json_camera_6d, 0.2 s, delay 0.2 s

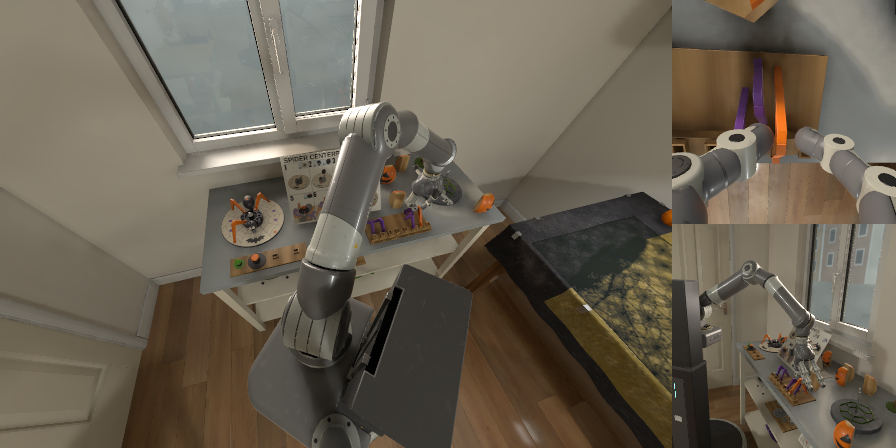R 359 -75 966, 8 58 81, 96 -26 10, 16, tips 0 -20 175, 30 125 157, 0 19 178, -30 123 159. Base. Head -63 53. Camera 829, 0 -60 -80
{"arm": {"position": [0.359, -0.075, 0.966], "rotation": [-0.268, -0.770, 0.579, 0.960, -0.262, 0.096], "gripper": 0.016, "thumb": [0.000, -0.020, 0.175], "index": [0.030, 0.125, 0.157], "middle": [0.000, 0.019, 0.178], "ring": [-0.030, 0.123, 0.159]}, "base": [0.000, 0.000, 0.000], "head": [-1.102, 0.924]}

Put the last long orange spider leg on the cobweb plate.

{"arm": {"position": [0.359, -0.073, 0.968], "rotation": [-0.268, -0.771, 0.578, 0.960, -0.263, 0.095], "gripper": 0.011, "thumb": [0.000, -0.016, 0.175], "index": [0.030, 0.125, 0.157], "middle": [0.000, 0.014, 0.178], "ring": [-0.030, 0.125, 0.157]}, "base": [0.000, 0.000, 0.000], "head": [-1.101, 0.924]}
